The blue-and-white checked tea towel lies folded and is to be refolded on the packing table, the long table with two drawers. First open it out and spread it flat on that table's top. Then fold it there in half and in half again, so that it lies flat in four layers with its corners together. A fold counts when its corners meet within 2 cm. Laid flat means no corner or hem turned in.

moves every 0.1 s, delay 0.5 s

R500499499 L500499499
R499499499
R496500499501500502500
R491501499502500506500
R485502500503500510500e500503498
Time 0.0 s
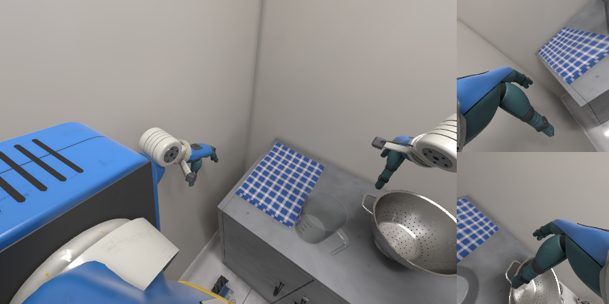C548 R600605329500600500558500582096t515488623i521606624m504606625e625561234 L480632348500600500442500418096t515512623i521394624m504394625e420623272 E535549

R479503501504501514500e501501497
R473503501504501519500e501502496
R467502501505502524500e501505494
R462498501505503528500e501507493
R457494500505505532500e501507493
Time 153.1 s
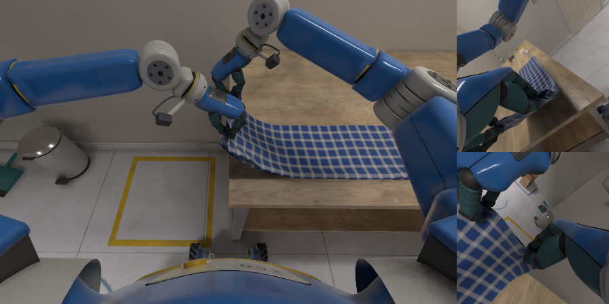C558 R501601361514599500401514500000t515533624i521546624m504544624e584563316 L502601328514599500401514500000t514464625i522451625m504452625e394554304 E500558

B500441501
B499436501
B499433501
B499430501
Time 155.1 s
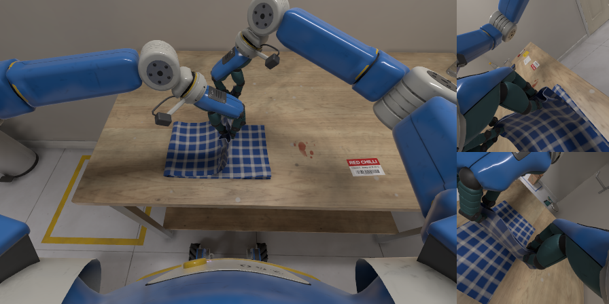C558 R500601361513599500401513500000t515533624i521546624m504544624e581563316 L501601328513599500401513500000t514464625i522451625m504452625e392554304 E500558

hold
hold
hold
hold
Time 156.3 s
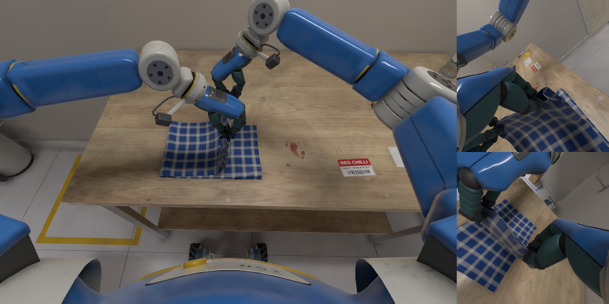C558 R501601361514599500401514500000t515533624i521546624m504544624e583563316 L502601328514599500401514500000t514464625i522451625m504452625e393554304 E500558

R467468495501499509500 L467468495500500509500
R462464495501499510500 L461464495500500511500
R459463495500500511500 L459464495500500511500
R458464496500500510500 L458464496500500510500
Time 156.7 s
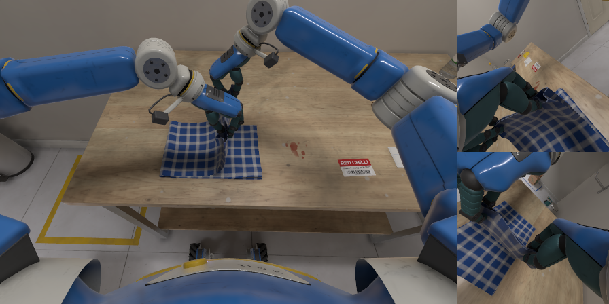C558 R499599360512599500401512500000t515533624i521546624m504544624e582563316 L499599328512599500401512500000t514464625i522451625m504452625e392553303 E500558

R457465498500500509500 L457465497500500508500e484475476
R456466499500500507500 L456466498500500508500e485476475
R457471499500500506500 L456471499500500507500
R456476498501500505500 L456477499500500505500
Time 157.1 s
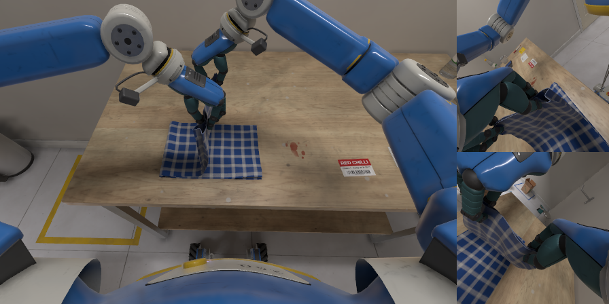C558 R486588359500600500400500500000t515533624i521546624m504544624e576561319 L486588327500600500400500500000t514464625i522451625m504452625e387543298 E500558

R457485499501500504500 L456485499500500503500
R458491499 L457491499500500502500
R464499499e468491498 L464499499
R473506499500500501500e477496497 L473506499500500502500
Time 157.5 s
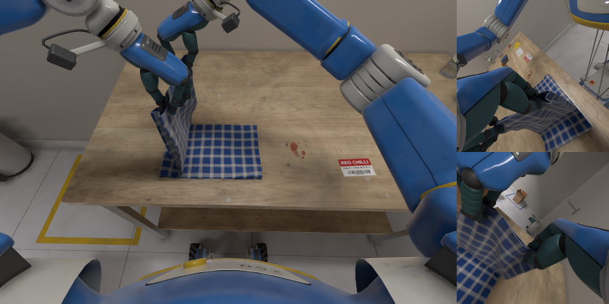C558 R468574358488599499401488500000t515533624i521546624m504544624e564557322 L468574326488599500401488500000t514464625i522451625m504452625e380532288 E500558

R492511499500500503500 L491511499499500503500
R510515499500500505500 L510514499500500505500
R530516501501500507500 L531517499500500506500
R543517500500500508500 L544516500500500508500e518506539
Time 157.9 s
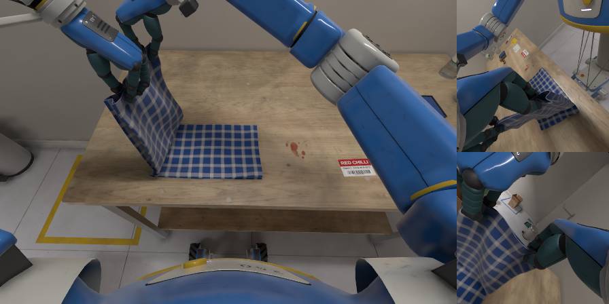C558 R450567359483598500402483500000t515533624i521546624m504544624e549552323 L450567326483599501401483500000t514464625i522451625m504452625e374528276 E500558

R551518500500500509500 L550518500500500509500
R551521499500500509500 L550520498500500510500
R549525498500500510500 L549526497500500510500
R547530498500500511500 L547530498501500511500
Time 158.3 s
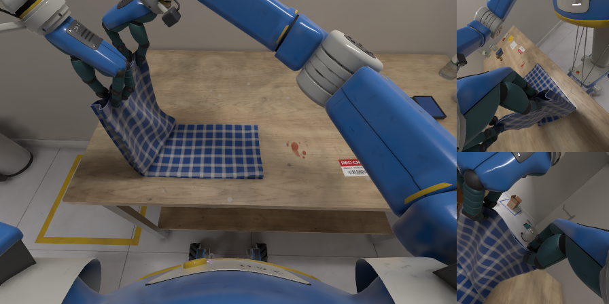C558 R445571358480598500402480499000t515533624i521546624m504544624e547554323 L445572326480598500402480500000t514464625i522451625m504452625e374529273 E500558

R545533499500500512500 L545533499501500511500
R545536499500500512500 L545535499501500512500
R544536499500499512500 L544536498501500512500
R543536499500499511500e522531469 L542536498501500511500
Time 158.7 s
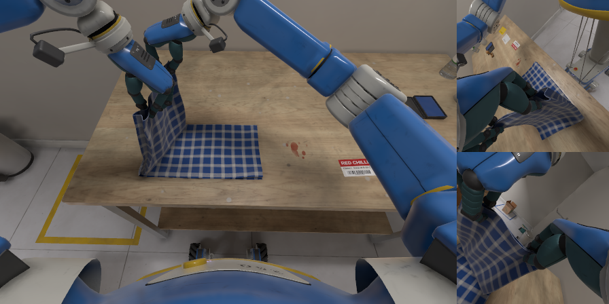C558 R461579359468595500405468500000t515533624i521546624m504544624e565568320 L461580326468595499405468500000t514464625i522451625m504452625e382532291 E500558

R540537499500500510500 L540537498500500510500
R538537499500500510500 L539537499500499510500e556514520
R536536499500500509500 L537536499500500509500
R534535499500500508500 L535535499501500507500
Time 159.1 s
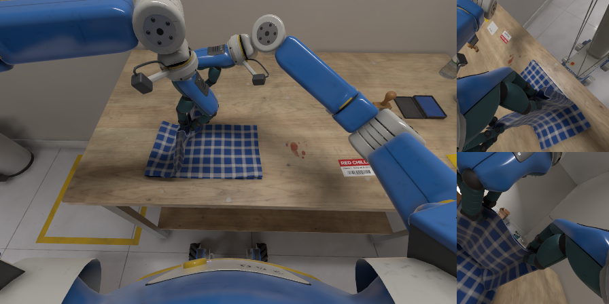C558 R479593359453588501412453500000t515533624i521546624m504544624e581585308 L479593326453588500412453500000t514464625i522452625m504452625e401537309 E500558

R531532499500500506500 L531533498501500505500
R528530499500500504500 L528531498501500504500
R523524499 L523525499
R517519499 L518519499
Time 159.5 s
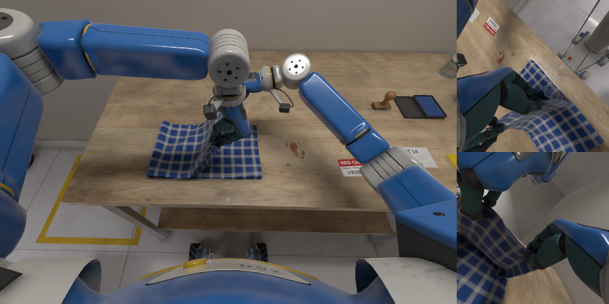C558 R495608359440580500420440500000t515533624i521546624m504544624e588597295 L495608326440580499420440500000t514464625i522452625m504452625e423544320 E500558

R511513500 L512513499
R507507500 L507509499
R503502499 L503504499
hold
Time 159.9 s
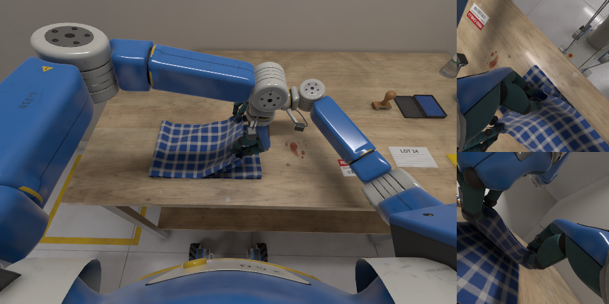C558 R508621359433574500426433500000t515533624i521546624m504544624e589604287 L508621326433574500426433500000t514464625i522452625m504452625e442550323 E500558

R499499499
hold
hold
hold
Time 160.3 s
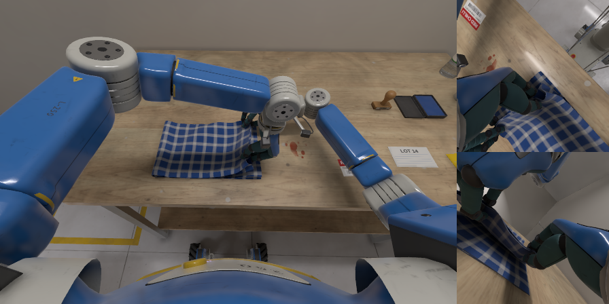C558 R513628359433574500426433500000t515533624i521546624m504544624e590605285 L514628326433574500426433500000t514464625i522452625m504451625e449555322 E500558

hold
L497499499
L496499499
hold
L498498499
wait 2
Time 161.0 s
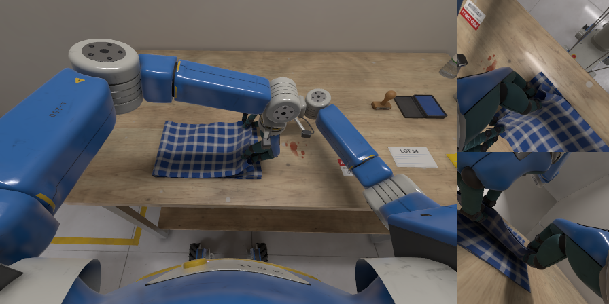C558 R514628359433574500426433500000t515533624i521546624m504544624e590605285 L514628326433574500426433500000t514464625i522452625m504452625e449555322 E500558

R501500499 L501500499
R504502499 L503502499
R508505498 L507505498
R510506498 L511506498
R510506498 L512506498500500500500
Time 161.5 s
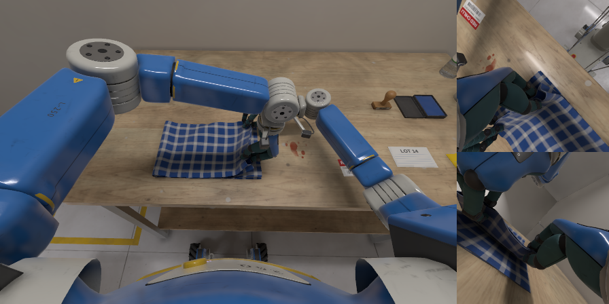C558 R514628359433574500426433500000t515533624i521546624m504544624e590605285 L513628326433574500426433500000t514464625i522452625m504452625e449555322 E500558

R509505498 L510505498
R507504499 L506503499
R504502499 L504501499
hold
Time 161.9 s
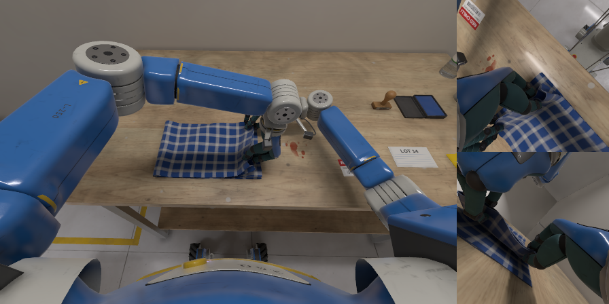C558 R516630358433574500426433500000t515533624i521546624m504544624e590606285 L516630326433574500426433500000t514464625i522452625m504452625e450556322 E500558

R500499499
hold
hold
hold
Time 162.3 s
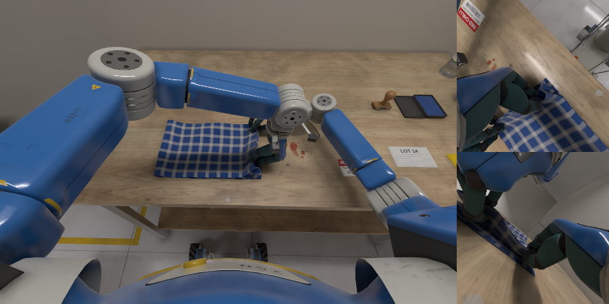C558 R520633358433574500426433500000t515533624i521546624m504544624e591606284 L519632326433574500426433500000t514464625i522452625m504452625e455558321 E500558

hold
hold
R497498499
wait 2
R499498500
Re500496504
R499498499
hold
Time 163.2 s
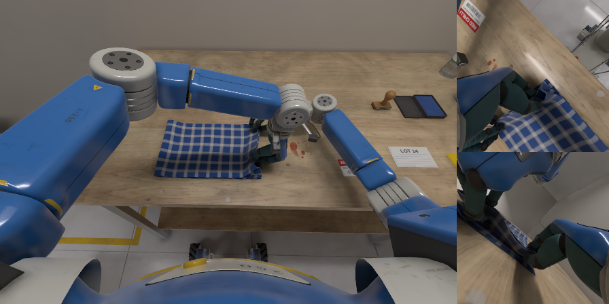C558 R520633358433574500426433500000t515533624i521546624m504544624e591606284 L520632326433574500426433500000t514464625i522452625m504452625e455558321 E500558

hold
hold
R499498499m501498499 L499498499
R499497499t501509498i499497499m501503500 L499497499t502489497i499505498m500500499
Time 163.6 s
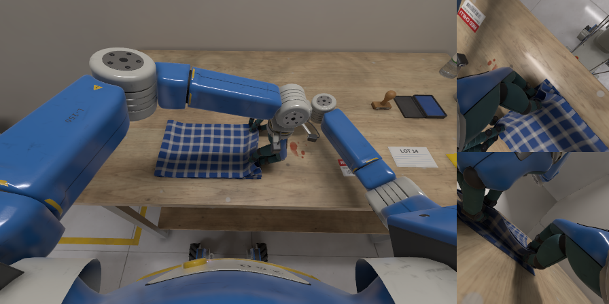C558 R520633358433574500426433500000t515533624i521546624m504544624e591606284 L520632326433574500426433500000t514464625i522452625m504452625e455558321 E500558

Rt500503499i500510502m500512501 L499496499t501498499i499494500m500492500
R499496499t500499500i500514501m500516501 Lt501504500i500487501m500488500
R499497499t500498501i500516502m500515501 Lt501506500i499485501m500487500
Ri500513500m500509500 Lt501507500i499489499m500492500
Rt500498500i500505499 Lt500503500i499496499
Rm500501500
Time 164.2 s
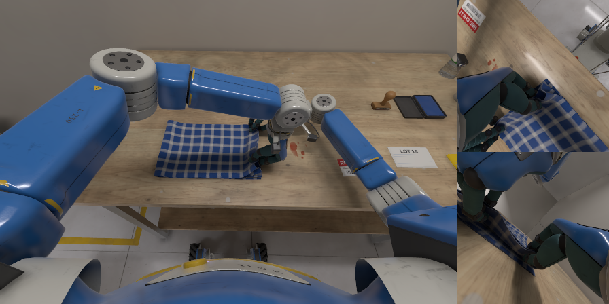C558 R520633358433574500426433500000t515533624i521547624m504545625e591605284 L520633326433574500426433500000t514464625i522451625m504451625e455558321 E500558

Li500501500
hold
hold
R501497499 L501498499
